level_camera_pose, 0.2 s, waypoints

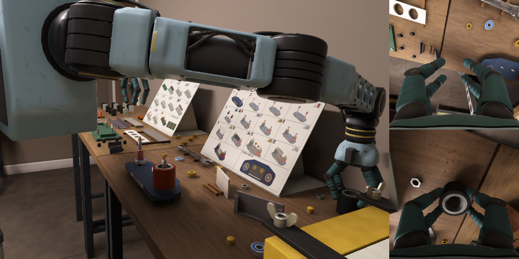R 370 291 652, 0 100 0, 68 0 -73, 35, tips 19 -25 130, 19 27 131, -19 27 131, -19 -26 130. L -204 128 1049, 0 100 0, 68 0 -74, 31, tips 19 23 131, 19 -24 131, -19 -23 131, -19 22 131. Base. Camera 334, 1 21 98, 100 -3 0
R593573413500600500568500427035t500500500i500500500m500500500r500500500 L449532512500600500568500426031t500500500i500500500m500500500r500500500 B500500500

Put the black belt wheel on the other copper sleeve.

R592572413501600500568500426020t499523492i500463483m500461482r500536483 Lt500501500r500499500
